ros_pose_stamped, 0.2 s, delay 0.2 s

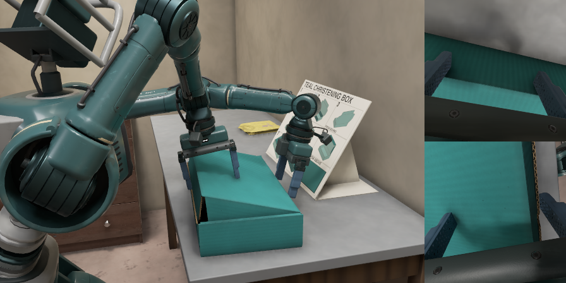R 357 51 117, 16 -2 -99, -98 14 -16, 108. L 550 57 73, -25 4 -97, -12 -99 -1, 107. Base. Camera 148 -862 497, 22 93 -29, 97 -24 -4
right_pose: {position: {x: 0.3566, y: 0.0510, z: 0.1171}, orientation: {x: -0.654, y: 0.753, z: -0.060, w: 0.053}}
right_gripper: {position: 0.1082}
left_pose: {position: {x: 0.5497, y: 0.0566, z: 0.0732}, orientation: {x: -0.990, y: 0.059, z: 0.126, w: 0.011}}
left_gripper: {position: 0.1074}
base: {forward: 0.0000, left: 0.0000, turn_left: 0.000}

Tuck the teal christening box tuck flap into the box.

right_pose: {position: {x: 0.3548, y: 0.0515, z: 0.1035}, orientation: {x: -0.655, y: 0.755, z: -0.015, w: 0.015}}
right_gripper: {position: 0.1077}
left_pose: {position: {x: 0.5501, y: 0.0569, z: 0.0729}, orientation: {x: -0.990, y: 0.059, z: 0.126, w: 0.010}}
base: {forward: 0.0000, left: 0.0001, turn_left: 0.000}
